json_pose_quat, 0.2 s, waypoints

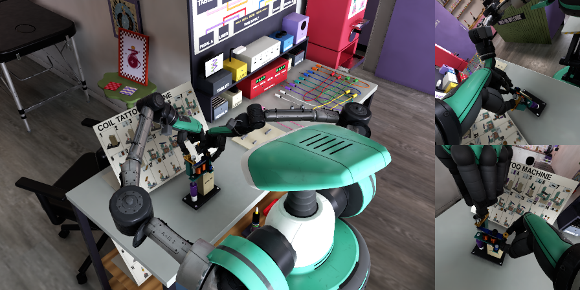R 464 -150 1060, 2 43 -90, 100 2 4, 7, tips 16 31 124, 16 62 127, 6 45 63, -10 43 56, -22 41 51. L 464 -74 1139, -2 -3 -100, 47 88 -4, 13, tips 15 -27 124, 16 -67 125, 6 -43 74, -10 -40 66, -21 -39 60. Base. Camera -223 566 1950, 51 -56 -65, -74 -67 0
{"right": {"position": [0.464, -0.150, 1.060], "rotation": [0.146, -0.678, -0.700, -0.168], "gripper": 0.007, "thumb": [0.016, 0.031, 0.124], "index": [0.016, 0.062, 0.127], "middle": [0.006, 0.045, 0.063], "ring": [-0.010, 0.043, 0.056], "little": [-0.022, 0.041, 0.051]}, "left": {"position": [0.464, -0.074, 1.139], "rotation": [0.004, -0.242, -0.970, 0.018], "gripper": 0.013, "thumb": [0.015, -0.027, 0.124], "index": [0.016, -0.067, 0.125], "middle": [0.006, -0.043, 0.074], "ring": [-0.010, -0.040, 0.066], "little": [-0.021, -0.039, 0.060]}, "base": [0.000, 0.000, 0.000]}

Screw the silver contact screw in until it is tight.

{"right": {"position": [0.465, -0.150, 1.061], "gripper": 0.016, "thumb": [0.016, 0.023, 0.124], "index": [0.015, 0.071, 0.125], "middle": [0.006, 0.043, 0.066], "ring": [-0.010, 0.042, 0.058], "little": [-0.022, 0.041, 0.053]}, "left": {"position": [0.465, -0.075, 1.140], "index": [0.015, -0.067, 0.125], "middle": [0.007, -0.043, 0.075]}}
